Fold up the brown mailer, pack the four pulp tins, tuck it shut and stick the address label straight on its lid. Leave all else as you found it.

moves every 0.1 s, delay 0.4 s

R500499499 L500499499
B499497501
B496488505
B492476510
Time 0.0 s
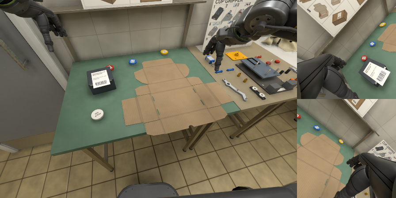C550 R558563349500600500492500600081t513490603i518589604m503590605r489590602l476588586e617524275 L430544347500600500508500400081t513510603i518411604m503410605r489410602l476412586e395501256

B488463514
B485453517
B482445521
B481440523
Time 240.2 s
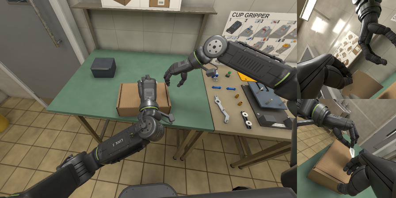C550 R528591347493600501401493514031t513518604i518561605m503561605r490562602l477564592e607558294 L502585342489547588498588453000t513466604i518457605m504456604r490459602l477459592e441617269

L499510494e511510482
L500513492e508511478
L499516490e507512474
L499518488e503511475
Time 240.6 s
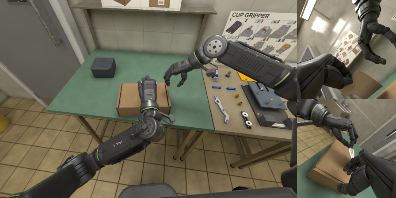C550 R528591347493600501401493514031t513518604i518561605m503561605r490562602l477564592e607558294 L502586341487547587500588453000t513466604i518457605m504456604r490459602l477459592e443619266

L499520487
L500519488t501495498
L500519490
L499513494
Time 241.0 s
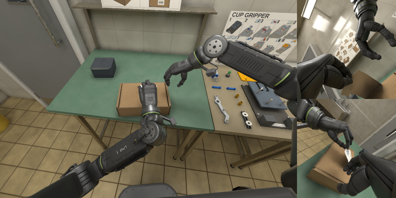C550 R528591347493600501401493514031t513518604i518561605m503561605r490562602l477564592e607558294 L502590339486547587501588452000t513466604i518457605m504456604r490459602l477459592e445621261

hold
L499503498
hold
hold
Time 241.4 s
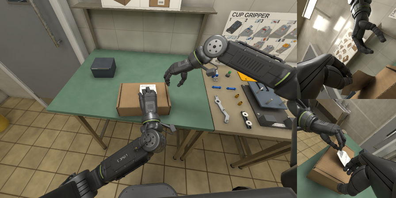C550 R528591347493600501401493514031t513518604i518561605m503561605r490562602l477564592e607558294 L502596336486547587502588453000t513466604i518457605m504456604r490459602l477459592e444623255

hold
R482504507500496498500 L499499499
R465510514500492496500
R452515519500489494500
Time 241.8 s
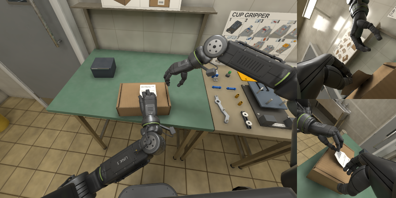C550 R528591347493600501401493514031t513518604i518561605m503561605r490562602l477564592e607558294 L502598335486547587501588453000t513466604i518457605m504456604r490459602l477459592e444624254

R448518520500489494500
R451521515e452505529
R458523510
R471521505501498499500
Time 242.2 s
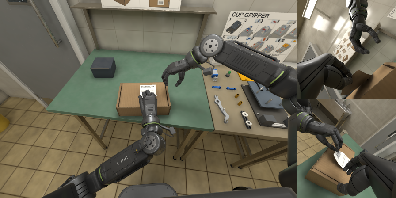C550 R524592349494600501401494510031t513518604i518561605m503561605r490562602l477564592e603559298 L502598336486547587501588453000t513466604i518457605m504456604r490459602l477459592e444624254

R484518501
R493515500
R498513499
R500509499
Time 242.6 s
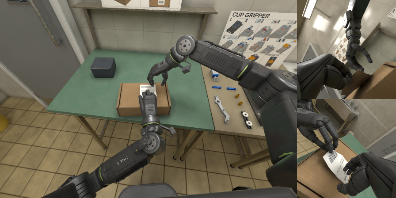C550 R510599354499600499400499501031t513518604i518561605m503561605r490562602l477564592e588560307 L502598335486547587502588453000t513466604i518457605m504456604r490459602l477459592e444624254

R500505499 Li499504499m500501500
hold
R500504499
Ri500500501m500501501
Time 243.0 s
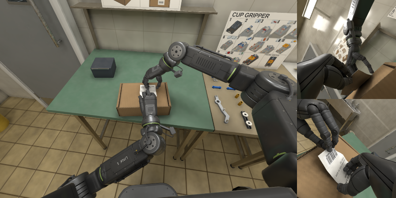C550 R506604355500600500400500500031t513518604i518561605m503561605r490562602l477564592e585563309 L502598335486547587502588453000t513466604i518457605m504456604r490459602l477459592e444624254

hold
Rm501502501 Lt501496499
Lt500499500i500501500m500501500
Lt500501500i500499500m500499500r500499500l500499500
